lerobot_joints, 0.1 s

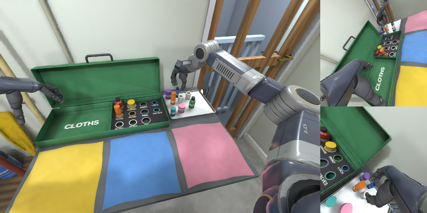R joints 40 92 -76 64 83 -66 4, 661 -229 121, 0 0 -100, 94 34 0, 42, tips 15 18 125, 23 75 125, 7 75 125, -10 40 66, -22 39 60. L joints 55 81 -42 83 88 -102 -21, 502 296 202, -1 0 -100, -71 71 0, 96, tips 15 12 123, 21 -106 124, 4 -106 125, -13 -107 122, -28 -104 102. Torso joints 513. Base. Head -12 42. Camera 116 -17 501, 72 -15 -67, -21 -98 0
{"right_j1.pos": 40.1, "right_j2.pos": 92.2, "right_j3.pos": -76.4, "right_j4.pos": 64.2, "right_j5.pos": 83.2, "right_j6.pos": -66.0, "right_j7.pos": 4.3, "right_grip.pos": 44, "right_thumb_x.pos": 15.0, "right_thumb_y.pos": 18.0, "right_thumb_z.pos": 124.6, "right_index_x.pos": 23.3, "right_index_y.pos": 75.2, "right_index_z.pos": 125.2, "right_middle_x.pos": 6.7, "right_middle_y.pos": 75.0, "right_middle_z.pos": 125.1, "right_ring_x.pos": -10.1, "right_ring_y.pos": 40.2, "right_ring_z.pos": 66.0, "right_little_x.pos": -21.6, "right_little_y.pos": 38.7, "right_little_z.pos": 59.8, "left_j1.pos": 55.2, "left_j2.pos": 80.9, "left_j3.pos": -41.8, "left_j4.pos": 83.1, "left_j5.pos": 87.6, "left_j6.pos": -101.8, "left_j7.pos": -20.8, "left_grip.pos": 100, "left_thumb_x.pos": 15.1, "left_thumb_y.pos": 12.0, "left_thumb_z.pos": 123.1, "left_index_x.pos": 21.1, "left_index_y.pos": -105.7, "left_index_z.pos": 124.2, "left_middle_x.pos": 4.0, "left_middle_y.pos": -106.2, "left_middle_z.pos": 125.3, "left_ring_x.pos": -12.5, "left_ring_y.pos": -106.9, "left_ring_z.pos": 121.5, "left_little_x.pos": -28.1, "left_little_y.pos": -104.4, "left_little_z.pos": 102.2, "t1.pos": 513.3, "forward.pos": 0.0, "left.pos": 0.0, "turn_left.pos": 0.0, "pan.pos": -11.9, "tilt.pos": 42.1}

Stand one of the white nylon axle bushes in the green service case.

{"right_j1.pos": 40.9, "right_j2.pos": 91.4, "right_j3.pos": -74.1, "right_j4.pos": 57.6, "right_j5.pos": 84.9, "right_j6.pos": -66.9, "right_j7.pos": -4.0, "right_grip.pos": 44, "right_thumb_x.pos": 15.2, "right_thumb_y.pos": 18.3, "right_thumb_z.pos": 124.3, "right_index_x.pos": 23.3, "right_index_y.pos": 75.2, "right_index_z.pos": 125.2, "right_middle_x.pos": 6.7, "right_middle_y.pos": 75.1, "right_middle_z.pos": 125.0, "right_ring_x.pos": -10.1, "right_ring_y.pos": 40.2, "right_ring_z.pos": 65.9, "right_little_x.pos": -21.4, "right_little_y.pos": 38.7, "right_little_z.pos": 59.8, "left_j1.pos": 55.2, "left_j2.pos": 81.1, "left_j3.pos": -41.7, "left_j4.pos": 83.0, "left_j5.pos": 87.7, "left_j6.pos": -101.9, "left_j7.pos": -20.8, "left_grip.pos": 100, "left_thumb_x.pos": 15.1, "left_thumb_y.pos": 12.0, "left_thumb_z.pos": 123.1, "left_index_x.pos": 21.1, "left_index_y.pos": -105.7, "left_index_z.pos": 124.2, "left_middle_x.pos": 4.0, "left_middle_y.pos": -106.2, "left_middle_z.pos": 125.3, "left_ring_x.pos": -12.5, "left_ring_y.pos": -106.9, "left_ring_z.pos": 121.5, "left_little_x.pos": -28.1, "left_little_y.pos": -104.4, "left_little_z.pos": 102.2, "t1.pos": 512.8, "forward.pos": 0.0, "left.pos": -0.2, "turn_left.pos": 0.0, "pan.pos": -12.0, "tilt.pos": 42.2}
